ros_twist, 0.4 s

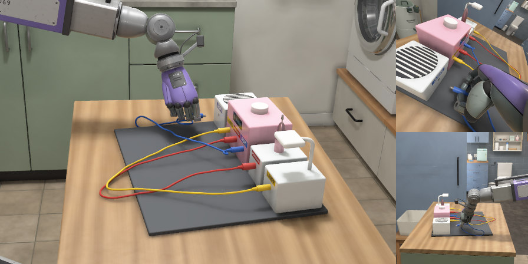R 683 -97 40, 25 21 -95, 16 -97 -17, 0, tips 17 35 106, 20 55 103, 7 32 70, -8 29 65, -17 31 57. Base. Camera 541 -1441 675, 10 89 -44, 99 -9 4

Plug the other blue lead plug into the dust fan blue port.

twist: {linear: {x: 0.033, y: 0.004, z: -0.002}, angular: {x: 0.02, y: -0.07, z: -0.08}}
gripper: {position: 0.001}
thumb: {thumb_x: 0.000, thumb_y: 0.000, thumb_z: 0.000}
index: {index_x: 0.000, index_y: 0.000, index_z: 0.000}
middle: {middle_x: 0.000, middle_y: 0.000, middle_z: 0.000}
ring: {ring_x: 0.000, ring_y: 0.000, ring_z: 0.000}
little: {little_x: 0.000, little_y: 0.000, little_z: 0.000}
cmd_vel: {linear: {x: 0.000, y: 0.000}, angular: {z: 0.000}}
